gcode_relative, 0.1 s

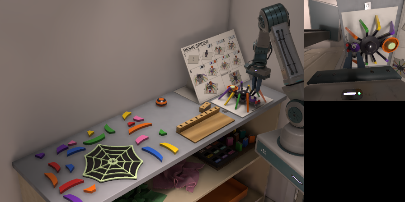R -67 -449 103, 1 1 -100, 29 -96 0, 13. Base. Camera 1200 1038 1108, -37 -79 -50, -91 42 0

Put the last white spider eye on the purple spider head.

G91 G1 X-0.1 Y0.0 Z-4.3 A0.0 B0.0 C0.0 S0.1
